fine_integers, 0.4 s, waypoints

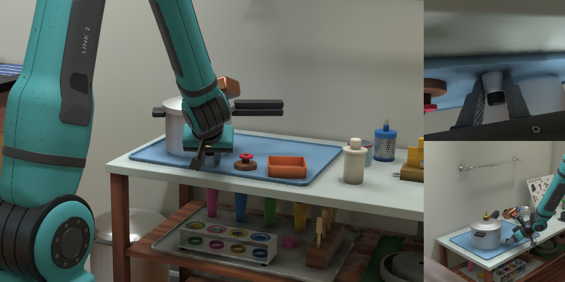R 654 -153 22, 72 10 -68, -14 99 0, 26. Camera -851 -455 488, 95 19 -27, 20 -98 1
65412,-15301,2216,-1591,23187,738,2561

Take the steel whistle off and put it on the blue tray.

65344,-15339,1821,-1588,23177,736,2108
